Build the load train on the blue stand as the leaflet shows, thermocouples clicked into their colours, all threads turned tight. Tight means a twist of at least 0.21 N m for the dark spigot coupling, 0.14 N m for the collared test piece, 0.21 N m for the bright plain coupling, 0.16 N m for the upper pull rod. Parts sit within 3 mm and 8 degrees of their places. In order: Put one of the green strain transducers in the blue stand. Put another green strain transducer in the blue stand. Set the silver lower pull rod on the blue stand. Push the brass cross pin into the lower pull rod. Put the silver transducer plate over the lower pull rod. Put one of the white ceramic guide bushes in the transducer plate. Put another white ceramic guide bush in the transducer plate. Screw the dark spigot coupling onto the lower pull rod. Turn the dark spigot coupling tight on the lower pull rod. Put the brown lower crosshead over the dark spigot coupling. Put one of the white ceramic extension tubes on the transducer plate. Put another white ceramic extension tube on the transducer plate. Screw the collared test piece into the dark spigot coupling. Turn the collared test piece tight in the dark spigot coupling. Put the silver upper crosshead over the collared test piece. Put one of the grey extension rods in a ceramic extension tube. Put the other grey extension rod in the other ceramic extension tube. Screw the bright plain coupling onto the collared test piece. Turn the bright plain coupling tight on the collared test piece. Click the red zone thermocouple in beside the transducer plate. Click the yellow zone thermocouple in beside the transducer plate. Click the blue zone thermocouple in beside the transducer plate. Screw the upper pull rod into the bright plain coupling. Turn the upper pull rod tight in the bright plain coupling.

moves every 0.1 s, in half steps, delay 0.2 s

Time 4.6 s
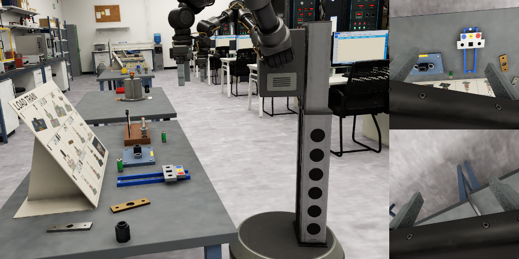C515 R509565780500600500487500401110e561469802 L489541571500600501487501401110e541458536

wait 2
R502498506
R506498511501502502500
R509498518500504503500
R513496526500504503500e527502512
R518496535500506503500e534502514
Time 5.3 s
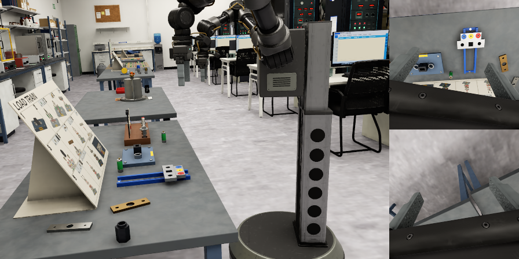C515 R510564781499600500486500401110e562470803 L489541571500600501487501401110e541458536

R522496537498508504500e541504516
R527500540498508504500e548508521
R529502543497508505500e554514523
R534506542497508505500e558520525
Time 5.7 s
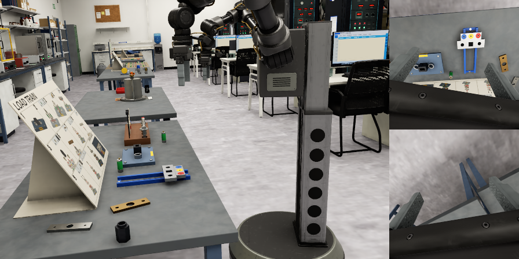C515 R513564788497600499482499402110e569470806 L489541571500600501487501401110e541458536

R538512541495508507500e561526525
R540518537494508505500e563534527
R539524533492508506500e560542526
R538532526491506505500e560550526
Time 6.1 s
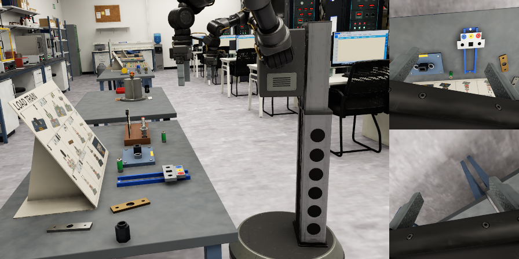C515 R521565797492600496476494403110e582475811 L489541571500600501487501401110e541458536

R538540516488502504500e557558526
R534548504485500504500e551568526
R525552493484498505500e543576525
R519558479484494505500e533580522
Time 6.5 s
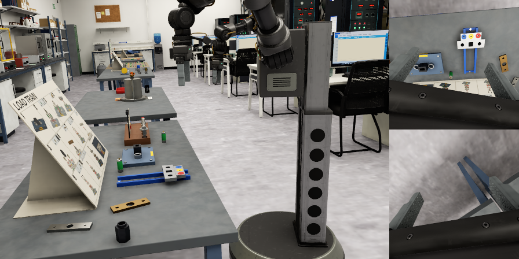C515 R529573801488599488473485405110e594485817 L489541571500600501487501401110e541458536

R511562466482490507500e522586518
R501562453482486507500e507592515
R492560439482482507500e496592514
R484558429482476507500e476590509
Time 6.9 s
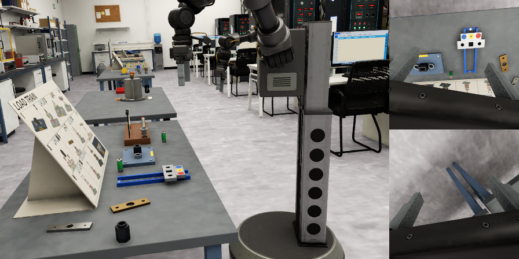C515 R532585796485596475479472406110e602502821 L489541571500600501487501401110e540458536

R476552422485472507500e464588506
R471546413486468508500e453578502
R466538409489464509500e438568496
R462528408492462509500e427558492
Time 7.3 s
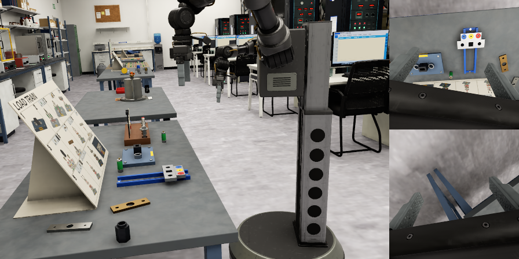C515 R529595784485592463495462408110e598521823 L489541571500600501487501401110e541458536

R465522408495458509500e419546488
R465514412499456511500e412536483
R465508415502456512500e407522480
R467504424504456512500e407506477
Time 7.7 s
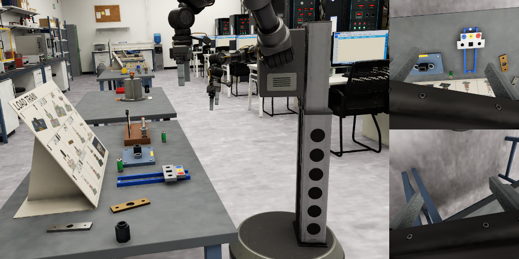C515 R522602765491588454523456413110e583533822 L489541571500600501487501401110e541458536

R470498434509456511500e407492474
R475494446512456511500e411480472
R476494455513456510500e414470469
R478492466516458510500e416464465
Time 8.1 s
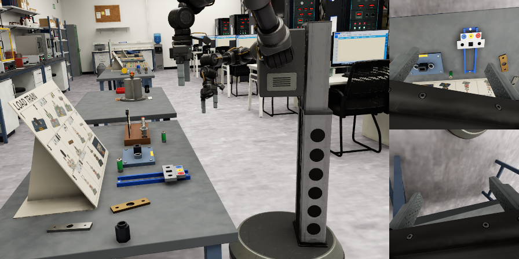C515 R514603747500590456556464426110e563536817 L489541571500600501487501401110e540458536

R478488476519460511500e423456465
R479486483520464509500e433452464
R479486493520466509500e438450465
R480484501522470508500e448446464 Le500502500
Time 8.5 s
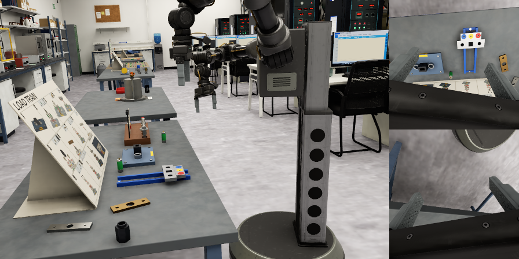C515 R509601741505595468579477443110e546528810 L489541571500600501487501401110e540458536

R482484507522474508500e455444469
R483482511520476509500e465446469
R484484513519478508500e472452474
R486484514517482505500e475454472
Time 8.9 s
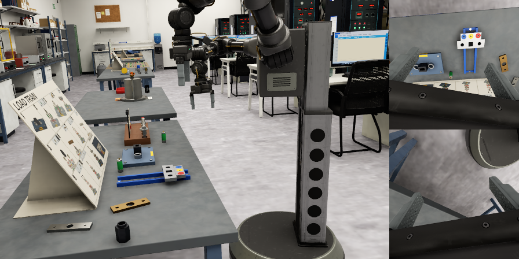C515 R505598741504599483590489458110e535517803 L489541571500600501487501401110e540458536

R487484513515486503500e480460478
R489486512514488504500e484468480
R492490512511490504500e490480488
R493492508507494502500e494486492
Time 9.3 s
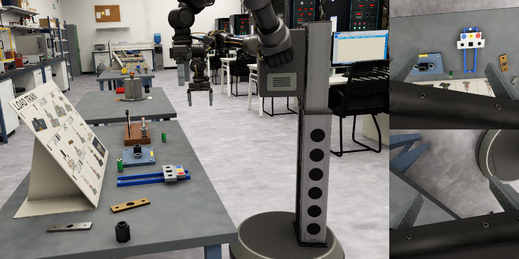C515 R502595744501600495595497469110e530508798 L489541571500600501487501401110e541458536

R497496505e495488491
Re499496498
hold
hold
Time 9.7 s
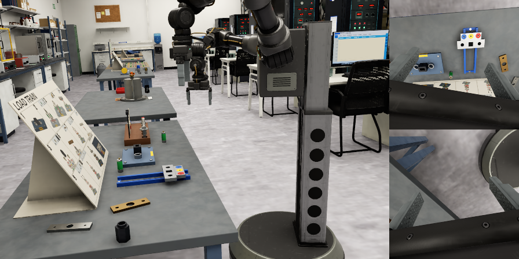C515 R501594745500600500596500472110e528504795 L489541571500600501487501401110e540458536

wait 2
L500498497
L501498492501498502500
L500498484
L500498474503496503500e520504487
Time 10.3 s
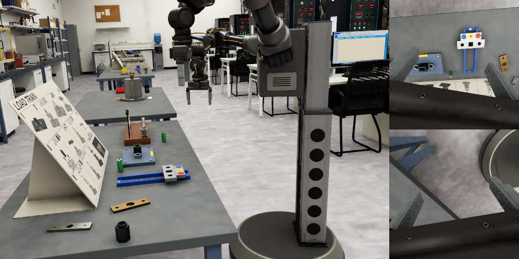C515 R501593745500600500596500472110e528504796 L489541571500600501487501401110e540458536

L500496464502494506500e527506483
L501496456503492507500e534510475
L503498449505490506500e537516470
L505502442506490508500e542520466
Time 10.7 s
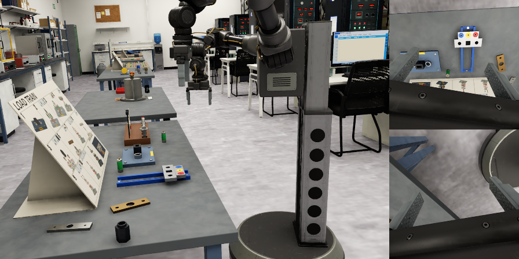C515 R501594745500600499596500472110e528505796 L489540567499600502490502401110e544459533

L507504438506490508500e546526465
L510508436508490507500e547532462
L513516433508490507500e548538461
L515524432509490508500e549544458
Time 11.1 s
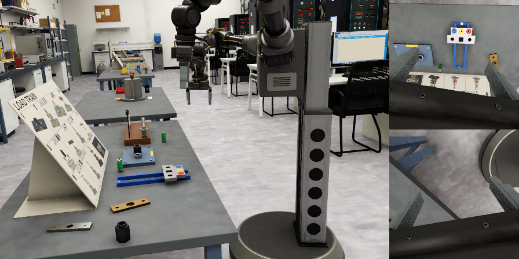C515 R501593745500600499596500472110e528505796 L490540555492599507497506400110e553464526

L516534433511490507500e547554457
L517544438512492506500e541562459
L516554446514496504500e536570461
L513560456514498504500
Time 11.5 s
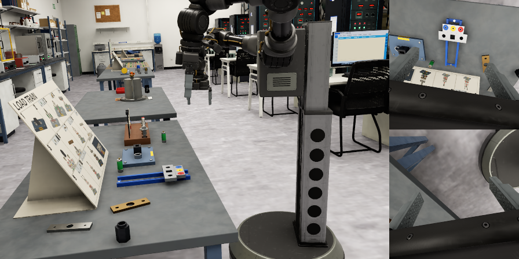C515 R501593745500600499596500472110e528504796 L493545541486598513504514401110e563473517

L511570466514500504500e522580467
L507578477512504503500e510584471
L500582490512508503500e497586477
L493584503513512500500e487588480
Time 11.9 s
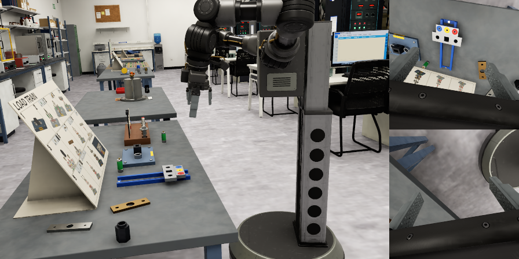C515 R501593745500600499596500472110e528504796 L495556532483596522505523403110e570489510

L487584516511516501500e473582488
L482582525508520501500e464578493
L476578534506522501500e453570499
L471570541506526501500e445560505
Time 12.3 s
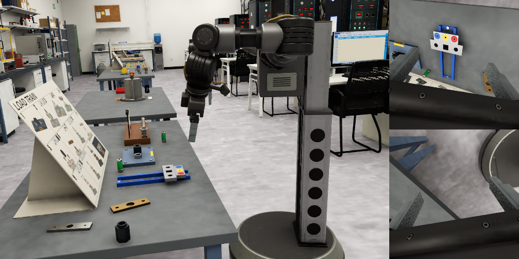C515 R501593745500600499596500472110e528504796 L495573530484593533498533406110e567507506

L468564543501528502500e441554509
L465554543498530501500e436548513
L463544543494532502500e430534518
Re501500502 L457532539493532503500e428512522
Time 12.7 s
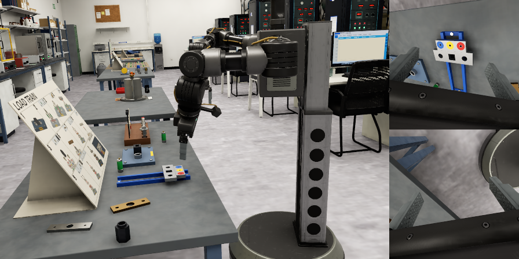C515 R501593745500600500596500472110e528504796 L489590539490591540479537410110e556520507

L459524535490532503500e429500524
L460516527485532504500e430494525
L461508519483532504500e436484529
L462500510483530504500e441478529
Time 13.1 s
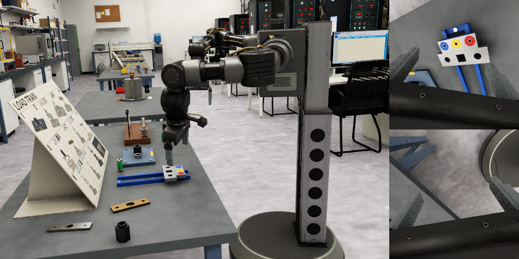C515 R501594745500600500596500472110e528505796 L481597546497592538461534415110e542524511

L463492504483528504500e446474528
L465488498481526505500e454470529
L467482494480524503500e456468528
L468480489480520503500e463464524
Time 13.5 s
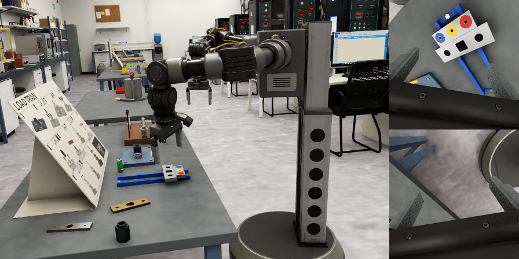C515 R501593745500600500596500472110e528505796 L472598550502597526439522424110e529520517

L470478485483518504500e469464525
L473474483483516504500e477468519
L479476483484514503500e481470518
L483478485487510503500e484472515
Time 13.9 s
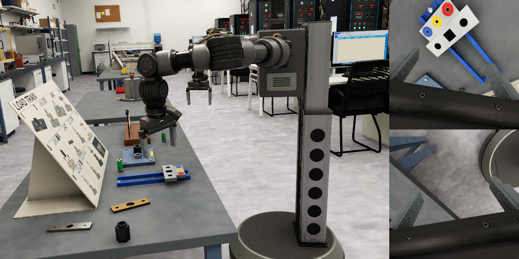C515 R501594745500600500596500472110e528505796 L465594548502599512427510432110e521513522

L486482486488508502500e489480512
L490484490491506502500e492482509
L495492494
L497496497
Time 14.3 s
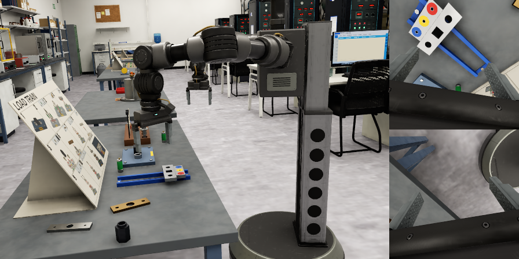C515 R501593745500600500596500472110e528504796 L462590545501600503422503437110e518508526

L499498498
hold
hold
L486492511498500501460
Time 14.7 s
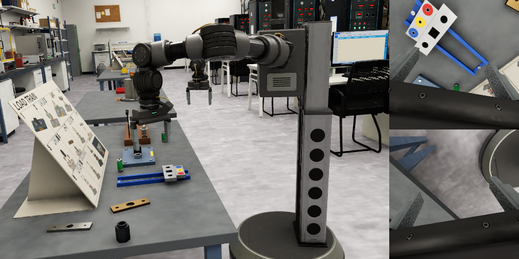C515 R501593745500600500596500472110e528504796 L461589544500600501421500439110e517506526

L469486525498500501460e468480531
L444494539499500498460e447480553
L429510549e434492568
L421524555500500500460e426506580
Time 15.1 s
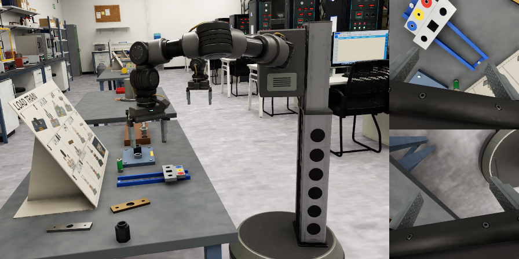C515 R501593745500600500596500472110e528504796 L456587547500600500421500439102e514505529

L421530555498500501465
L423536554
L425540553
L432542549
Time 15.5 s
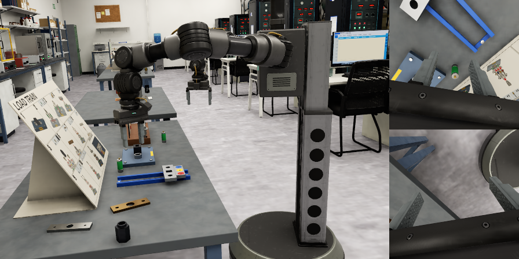C515 R501593745500600500596500472110e528504796 L440592558501600500421500439045e500505545

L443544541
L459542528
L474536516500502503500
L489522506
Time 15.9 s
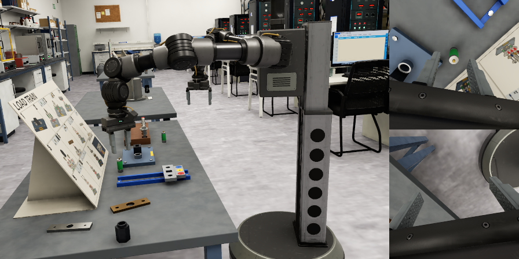C515 R501594745500600500596500472110e528504796 L427601568501600500421500439045e488513565

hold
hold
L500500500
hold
